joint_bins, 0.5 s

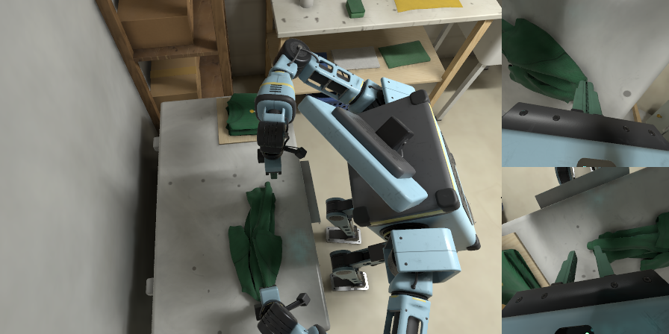R joints 147 22 -91 104 -64 93 -99, 434 -48 961, -6 0 -100, -2 100 0, 33. L joints 114 78 -68 116 107 -85 50, 453 336 885, 8 -37 -93, -19 91 -37, 2. Torso joints 287. Base. Camera 474 470 1940, 3 -48 -88, -100 -2 -3

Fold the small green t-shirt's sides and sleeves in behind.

128 129 128 129 128 128 128 77 128 122 129 138 124 131 148 0 128 127 150 126
